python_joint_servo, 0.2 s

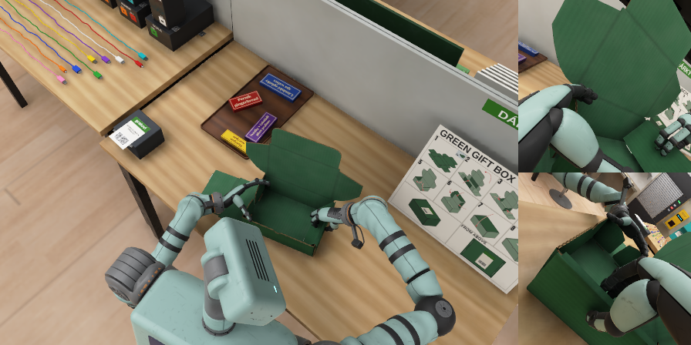R joints 71 52 -58 97 124 -68 -27, 496 -64 68, -1 11 -99, -7 99 11, 20, tips 13 25 103, 18 57 105, 3 58 105. L joints 9 14 4 116 94 -58 42, 472 127 86, 8 -99 -12, -99 -7 -7, 81, tips 20 25 95, 18 -103 95, 6 -106 95. Torso joints 187. Base. Camera -116 -202 1356, 45 26 -85, 48 -88 -1
right.servo_j([1.247, 0.907, -1.019, 1.685, 2.172, -1.185, -0.471])
right.gripper.move(0.020)
right.move_thumb(0.013, 0.025, 0.103)
right.move_index(0.018, 0.057, 0.105)
right.move_middle(0.003, 0.058, 0.105)
left.servo_j([0.149, 0.245, 0.069, 2.029, 1.647, -1.008, 0.740])
left.gripper.move(0.081)
left.move_thumb(0.020, 0.025, 0.095)
left.move_index(0.018, -0.103, 0.095)
left.move_middle(0.006, -0.106, 0.095)
torso.move(0.187)
base.move(0.000, 0.000, 0.000)

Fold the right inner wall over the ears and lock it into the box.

right.servo_j([1.342, 0.926, -1.053, 1.700, 2.191, -1.260, -0.364])
right.gripper.move(0.019)
right.move_index(0.018, 0.056, 0.104)
right.move_middle(0.003, 0.057, 0.105)
left.servo_j([0.148, 0.240, 0.071, 2.012, 1.665, -1.007, 0.714])
left.move_thumb(0.013, 0.025, 0.095)
left.move_index(0.018, -0.104, 0.095)
left.move_middle(0.003, -0.105, 0.096)
